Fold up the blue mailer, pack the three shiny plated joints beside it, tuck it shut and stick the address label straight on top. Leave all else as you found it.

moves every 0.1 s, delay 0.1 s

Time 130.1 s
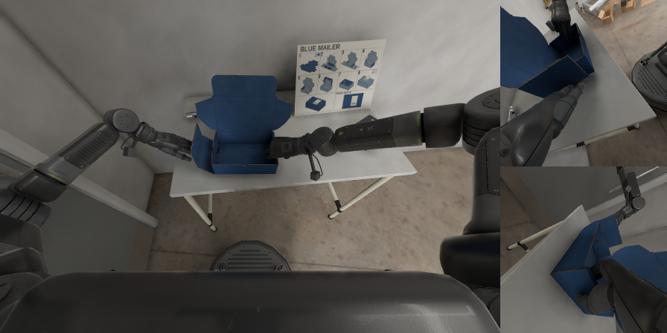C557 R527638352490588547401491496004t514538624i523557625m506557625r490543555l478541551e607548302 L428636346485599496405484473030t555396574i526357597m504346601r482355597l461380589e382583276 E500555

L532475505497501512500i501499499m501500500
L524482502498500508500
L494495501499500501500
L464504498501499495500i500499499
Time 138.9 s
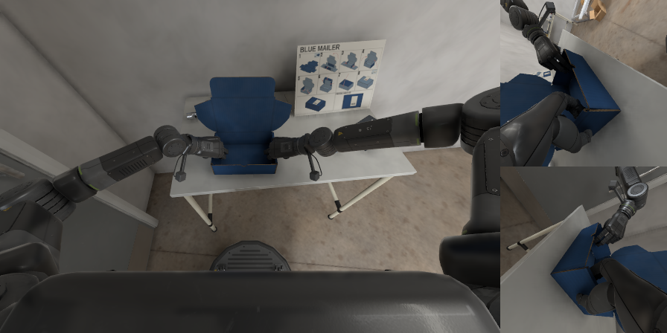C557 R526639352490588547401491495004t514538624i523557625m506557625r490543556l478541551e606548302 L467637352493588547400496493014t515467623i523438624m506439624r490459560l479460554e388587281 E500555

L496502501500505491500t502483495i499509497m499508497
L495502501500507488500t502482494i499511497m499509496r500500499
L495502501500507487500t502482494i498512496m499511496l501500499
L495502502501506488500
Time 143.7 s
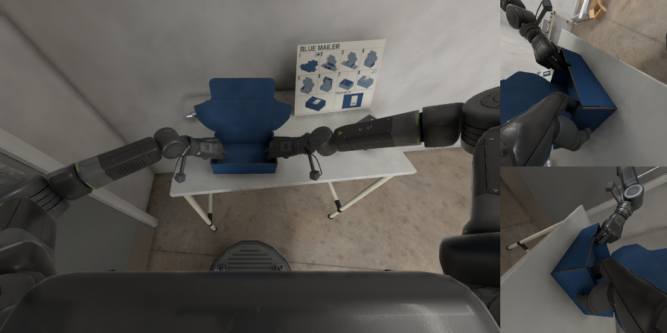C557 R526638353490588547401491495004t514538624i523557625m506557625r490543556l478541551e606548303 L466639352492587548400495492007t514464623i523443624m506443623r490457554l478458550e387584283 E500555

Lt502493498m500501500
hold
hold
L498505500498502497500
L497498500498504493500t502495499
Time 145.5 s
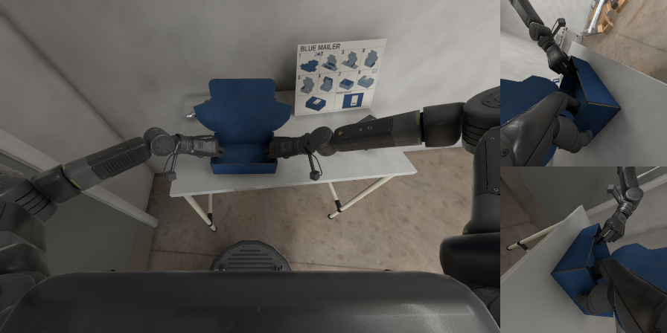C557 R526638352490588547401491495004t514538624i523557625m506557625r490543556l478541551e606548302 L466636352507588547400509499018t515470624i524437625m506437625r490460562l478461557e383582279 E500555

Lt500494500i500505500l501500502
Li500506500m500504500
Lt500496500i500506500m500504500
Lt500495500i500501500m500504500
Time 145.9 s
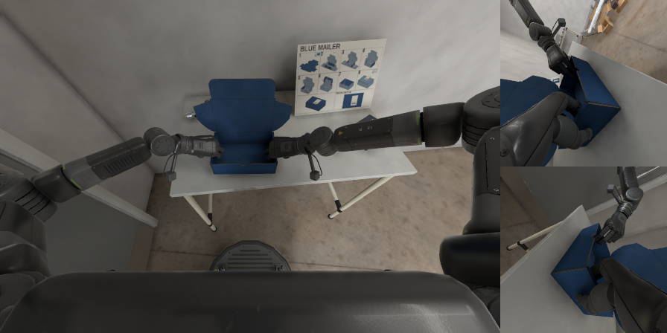C557 R526638352490588547401491495004t514538624i523557625m506557625r490543556l478541551e606548302 L466636352508588547400509499009t515465625i524442626m506441625r490460566l479461560e383582279 E500555

Lt500499499i499501499m500499500r500500499
Ll500500499
Lm500499499
Lr500500499
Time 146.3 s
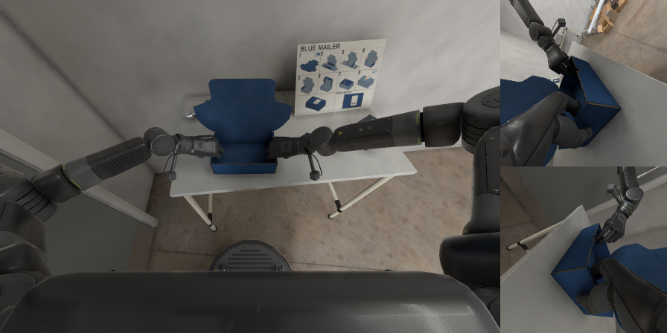C557 R526638352490588547401491495004t514538624i523557625m506557625r490543556l478541551e606548302 L466636352507588547400509499009t515465624i524442626m506440625r490460565l479461559e383582279 E500555

hold
Ll500500499
Rt502511496i499495498m500495498 Lt500499500
R501507498t500499500i500499500m500499500
R501506498i500501500m500501500 Li500501500
R501505499t500499500i500502500m500502500 Lt500500499i500499500
R501504499i500501500m500501500 Lt500501500m500499500
R501503499i500501500m500501500 Lt500502500i500498500m500498500
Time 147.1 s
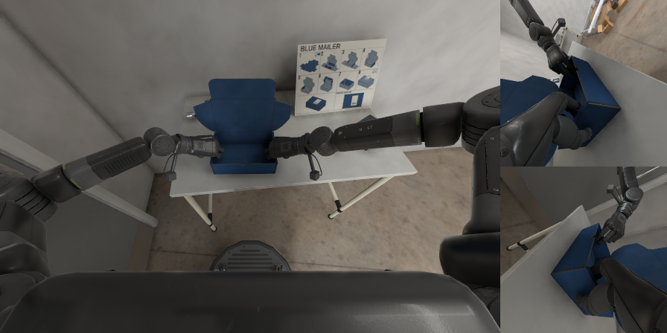C557 R526638352490588547401491495009t514535624i523559625m506559625r490543555l478541551e606547302 L466636351508588547400509499010t515465624i524441626m506440625r490460565l479461558e383582278 E500555

R501502499500500500500t500494500i500505500m500505500r500500502l500500501 Lt500501500i500499500m500499500
R500502499t501492500i500506500m500506500r500497504l500499503 L500499500t500504500i500495500m500496500r500500501l500500501
R500501499t501494500r500498508 L500498500500500501500t500506500i500494499m500494500
R500500499t501495500i500505500m500505500l501497503 Lt500507501i500493500m500493501
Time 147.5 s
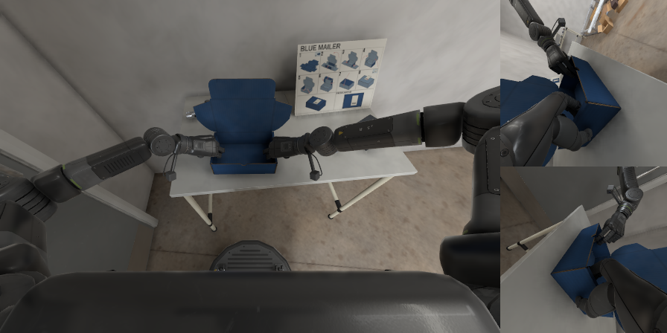C557 R526638352489588547401491495021t515529624i523565625m506565625r490540559l478540553e606547302 L466636352507588547400508499018t515469624i524437625m506436625r490460565l478461559e383582278 E500555

R502489497r500499507l501499504 L499487497i500495500
R505469493r500500507 L495467493t500503500
R511457490500503500500l500501503 L486455488500497499500l500500501
R519462488499507502500r500500501l500500502 L476460483499493498500
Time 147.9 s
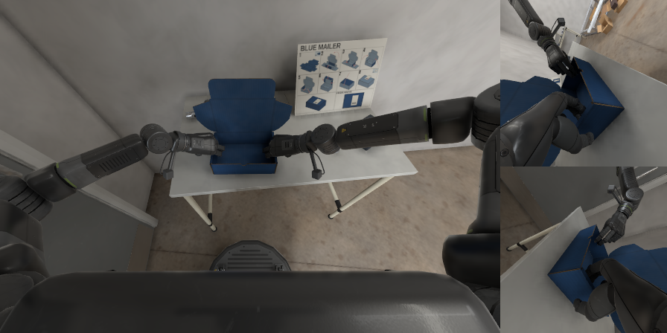C557 R528628349490588547401491497027t515526624i523568625m506568625r490540567l479539557e608537298 L463625349506588547400508498028t515474624i524432625m506431626r490460565l478461559e379576275 E500555

R521475490499512503500r500500499l500500502 L471474483498488497500
R519485495499516504500 L473485485497484497500
R514492498499518504500r500500499 L477492488497482496500
R512495500498519504500 L479494490497480496500
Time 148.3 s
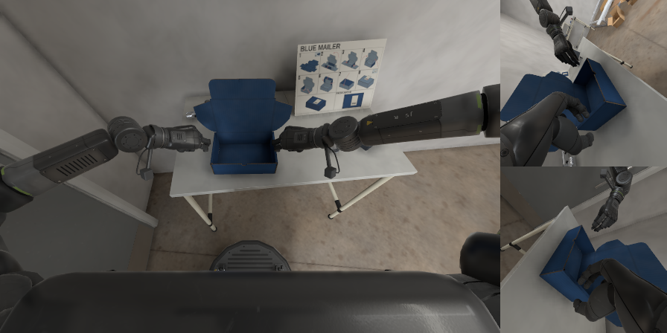C557 R535621348494588547402486514027t515526624i523568625m506568625r490540567l478539559e614531292 L453617344502589546403512481028t515475624i524432625m506431626r490460565l478461560e372570265 E500555

R510495500499518504500 L480495490497480496500
R509495499499518505500e508503493 L480496490497481496500
R510495499499518505500e510508492 L480496489497481496500
R510495500499518504500e511511492 L481496489497481496500
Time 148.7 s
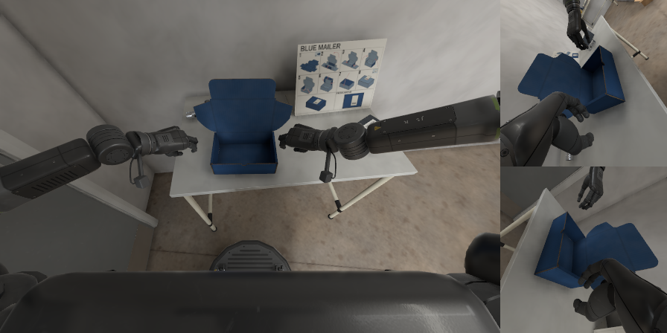C557 R540619347501589546410480539028t515526624i523568625m506568625r490540566l478539559e617532289 L444616339495591541413516454028t515475624i524432625m506431626r490460565l478461560e368566256 E500555

R510495500499519504500e510512493 L481496490497480496500
R509496500499519505500e509516494 L481496490497480496500
R508496500499518505500e508515495 L481495490496481496500
R509496501499518504500e507516496 L480496490496481496500
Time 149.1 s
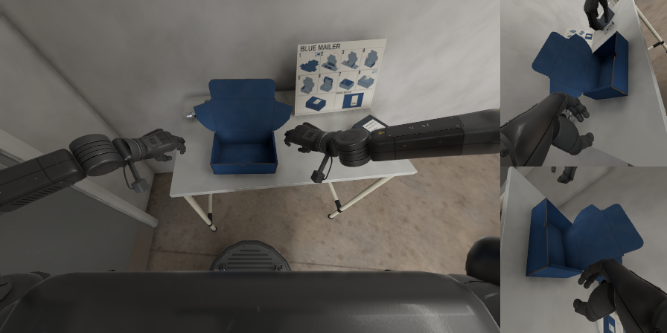C557 R544618348507590544425475562028t515526624i523568625m506568625r490540566l478539559e621538287 L436615335489593535430518431028t515475624i524432625m506431626r490460565l478461560e366561249 E500555

R509496501499518504500e505517496 L480496491497480496500
R509497501499519505500e505519497 L480497490497480496500
R509495501499519505500e501514500 L480494491497480496500
R509496501499519504500e498507504 L481496490497481496500
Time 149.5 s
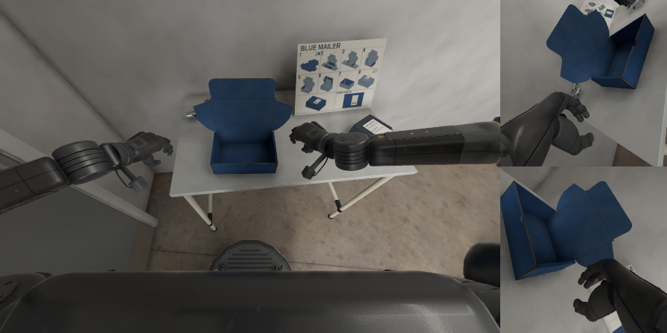C557 R547616348512591540446472580028t515526624i523568625m506568625r490540566l478539559e622544285 L427613331486595528453518414028t515475624i524432625m506431626r490460565l478461560e365556244 E500555

R509497501499518504500 L480497490497481496500
R508495501499518505500 L480495491497481496500
R509496501499518505500 L480496491497481496500
R509497501499518504500 L481496490497481496500
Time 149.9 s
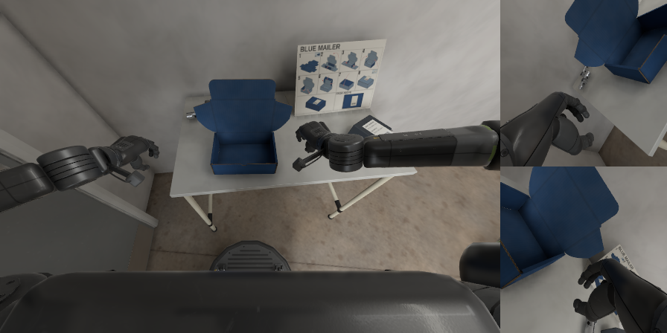C557 R551615348515593534471471591028t515526624i523568625m506568625r490540566l478539559e621546287 L419612327486597520479516404028t515475624i524432625m506431626r490460565l478461560e364551240 E500555

R510496502499519504500e492500509 L480496490496480496500
R510496501499519504500e492499509 L480495491496480496500
R509496502499519505500e493500508 L484496493498485497500
R509496501498518505500e493500507 L492498496499493499500
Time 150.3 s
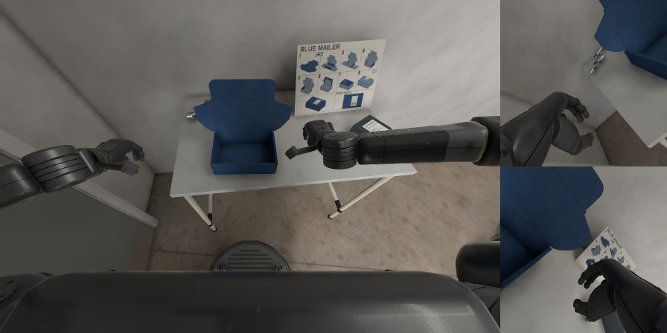C557 R555613348518594528498472596028t515526624i523568625m506568625r490540566l478539559e618546291 L410610323487599511508512401028t515475624i524432625m506431626r490460565l478461560e364548237 E500555

R510496501498518504500
R510496501499518504500
R509496502499519504500
R510496502499519504500
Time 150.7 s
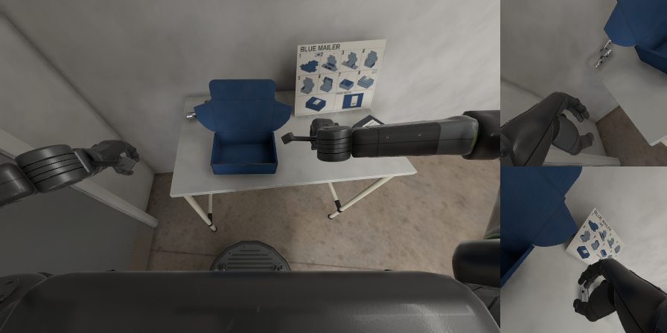C557 R559612348518596522525474593028t515526624i523568625m506568625r490540566l478539559e616547293 L409610322487599510511512401028t515475624i524432625m506431626r490460565l478461560e364548237 E500555

R509496501499518504500
R510497501499518505500e493495506
R508497500499515504500e495491505
hold
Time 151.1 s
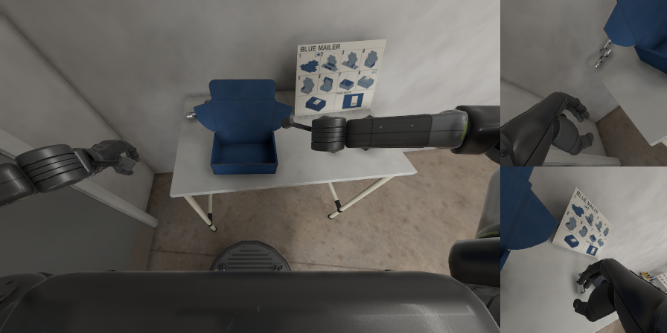C557 R563610349516597515552478583028t515526624i523568625m506568625r490540566l478539559e614545295 L409610322487599510511512401028t515475624i524432625m506431626r490460565l478461560e364547237 E500555

R501499500
hold
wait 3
R502499499
L501499499
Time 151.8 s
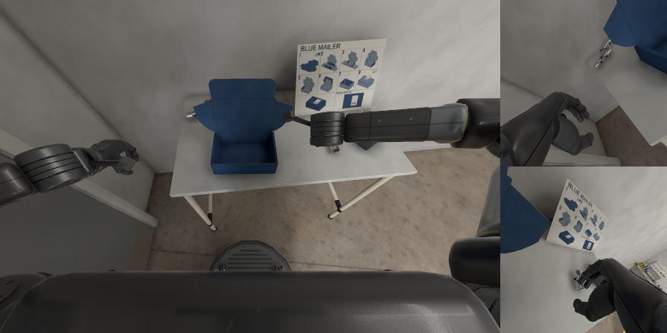C557 R563610349517598515553479582028t515526624i523568625m506568625r490540566l478539559e613545296 L409610322487599510511512401028t515475624i524432625m506431626r490460565l478461560e364547237 E500555

hold
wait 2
Lt500501501i500498501r500500501
Lt500509502i500489502m500494501r499500504l501500501
R501500500 Lt500522502i499478502m500482502r499498527l502503513
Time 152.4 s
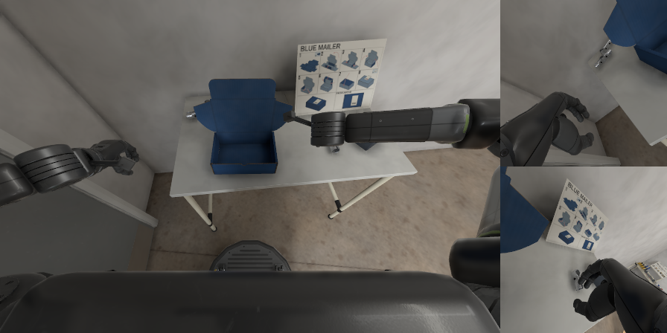C557 R563610348517598515553479582028t515526624i523568625m506568625r490540566l478539559e614545295 L409610322487599510510512401030t514476625i524430626m506431626r490460566l478461560e364547237 E500555

Lt501531499i498469499m499471501r496473550l499491537
Lt501527497m498476500r496447549l494458545
Li498486497m498481498r497439525l491439528
Lt500507498m499490498r501466504l495451505
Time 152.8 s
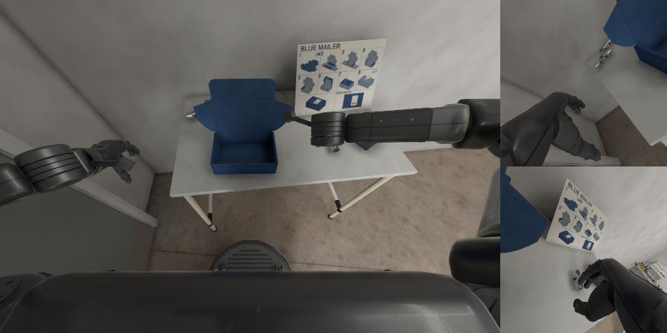C557 R563610349517598515553479582028t515526624i523568625m506568625r490540566l478539559e614545295 L409610322487599510511512401094t515508624i522398625m505401627r486421623l475436607e364547237 E500555

Lr502483497l499474493
Lr501493498l500489495
Rt500498501i500502501
Rt500491502i500511503m500506502r500499505l501499501
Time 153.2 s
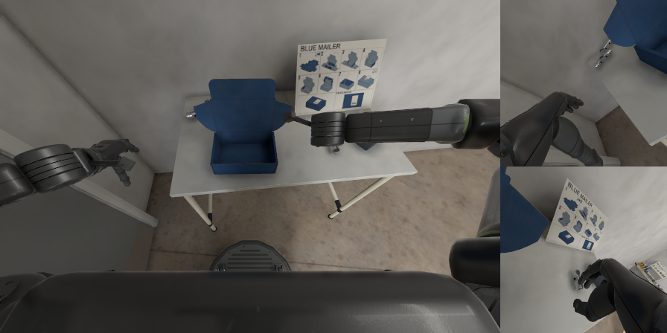C557 R563610349517598515553479582028t515526624i523568625m506568625r490540566l478539559e614545295 L409610322487599510510512401096t515512623i521396625m504394626r488394621l472397603e364547237 E500555

Rt500478502i499522503m500518503r499501525l502497513
Rt500469499i498531498m499527501r496527550l499509538
Rt500472497i498524496m498528499r497558547l493541546
Rm498520497r499557526l492564526
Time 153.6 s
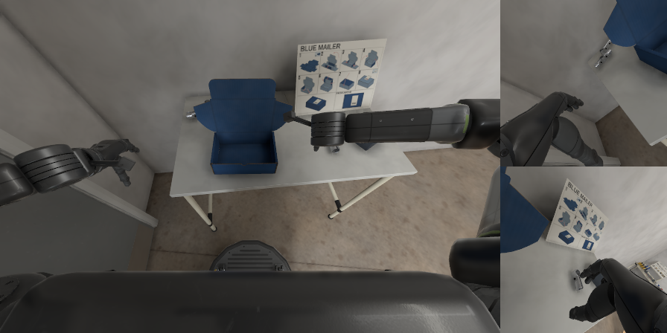C557 R563610349517598515553479582080t515499626i522596627m506591627r488553610l479541590e614545295 L409610322487599510511512401096t515512623i521396625m504394626r487394621l472395602e364547237 E500555

Rm499510498r501539504l493551503
Rr501517498l500522495
Rm500501500l501507497
Rl501504498 B500502496
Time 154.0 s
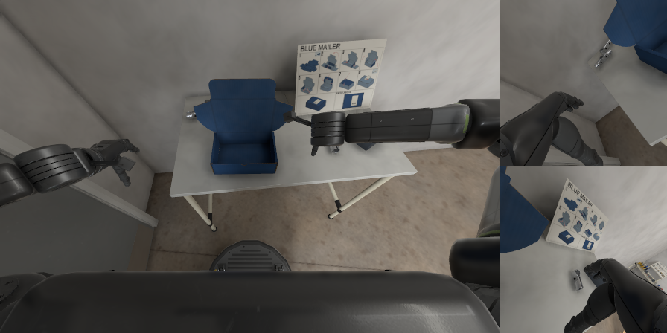C557 R563610349517598515553479582096t515488623i521605624m504606625r488605622l472600604e614545295 L409610322487599510510512401096t515512623i521396625m504394626r487394621l472395602e364547237 E500555

Rl500504498 B502507484
L500499500 B504515468
B506523452
B507529440
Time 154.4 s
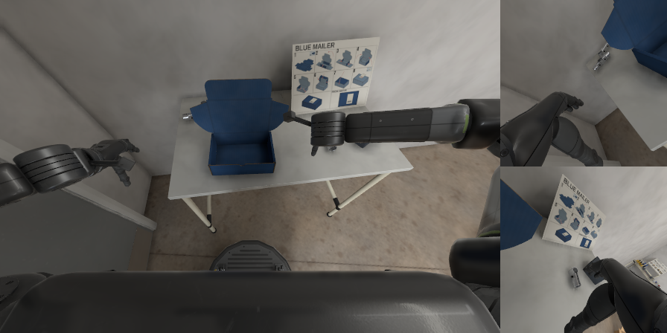C557 R563610349516598515553479582096t515488623i521605624m504606625r488606622l472604602e612545294 L409610322487599510510512401096t515512623i521396625m504394626r487394621l472395602e362547240 E500555

B509533432
B510534429
B510534429
B509531434
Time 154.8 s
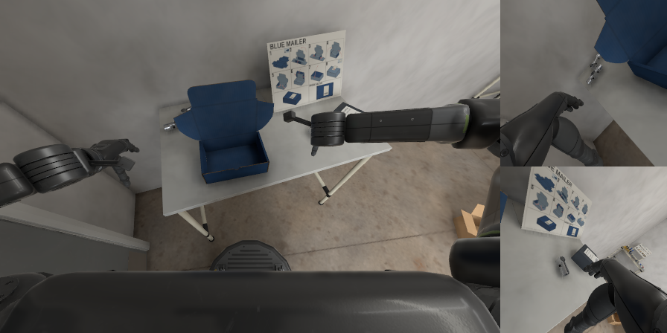C557 R564610349517597515553478582096t515488623i521605624m504606625r488606622l472604602e614545293 L409610322488599510511512401096t515512623i521396625m504394626r487394621l472395602e363547241 E500555

B507527443
B505520457
B503513473
B502505489
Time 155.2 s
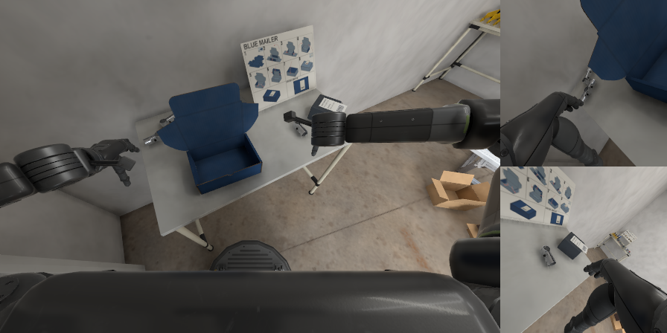C557 R564610348517597515553479582096t515488623i521605624m504606625r488606622l472604602e615545294 L410610322488599510511511401096t515512623i521396625m504394626r487393621l472395602e365548238 E500555

hold
hold
hold
hold
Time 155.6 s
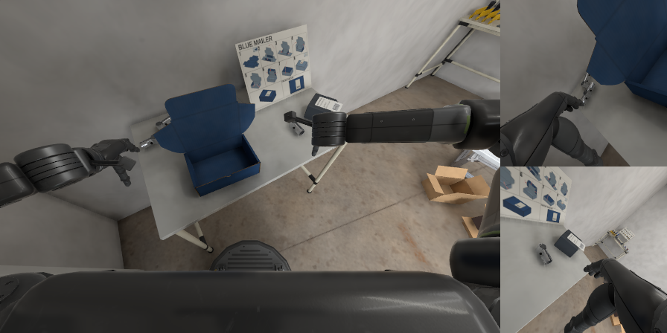C557 R564610348516598515553479582096t515488623i521605624m504606625r488606622l472604602e613545295 L409610322487599510510512401096t515512623i521396625m504394626r487393621l472395602e364547237 E500555

hold
hold
hold
hold
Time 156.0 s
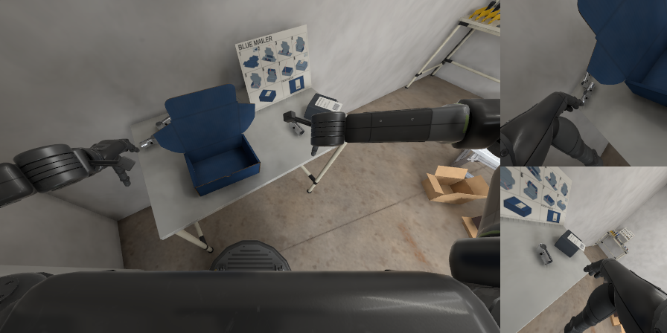C557 R563610349517598515553479582096t515488623i521605624m504606625r488606622l472604602e614545295 L409610322487599510510512401096t515512623i521396625m504394626r487393621l472395602e364547237 E500555

R501499500 L501498500
Re501502500 Le500502499
R500498500e502504500 Le500504498
Re503507500 L501499499e500506497
Re503508500 Le500507496
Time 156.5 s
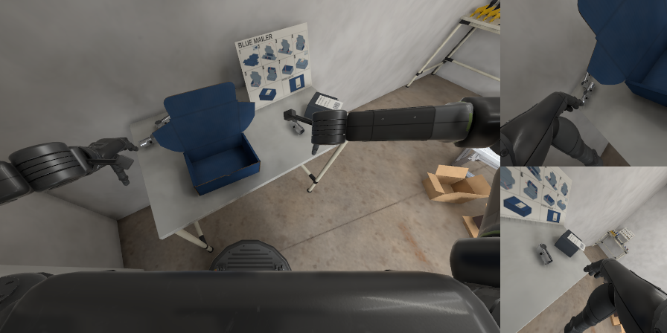C557 R563607348517598515553479582096t515488623i521605624m504606625r488606622l472604602e614544295 L409607321487599510511512401096t515512623i521396625m504394626r487393621l472395602e364546235 E500555

Re504510500 Le501509496
R501498500e504512500 Le501511496
Re504514500 Le501512496
R501498500e504512501 Le501511496
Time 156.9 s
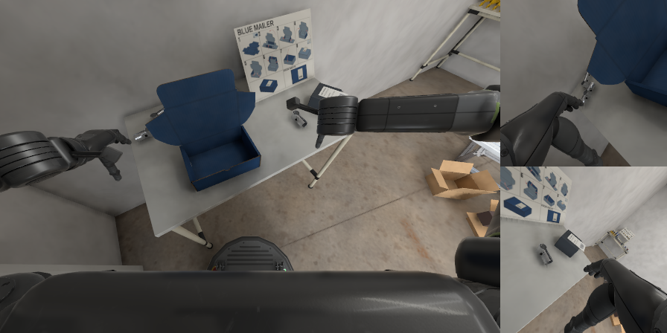C559 R563599344517598515553479582096t515488623i521605624m504606625r488606622l472604602e616541291 L409599318487599510510512401096t515512623i521396625m504394626r487393621l472395602e365542230 E500555

Re503513502 Le502512496
Re503514502 Le502513496
Re503513502 Le502511496
R501500500e502510502 L500499501e502509497
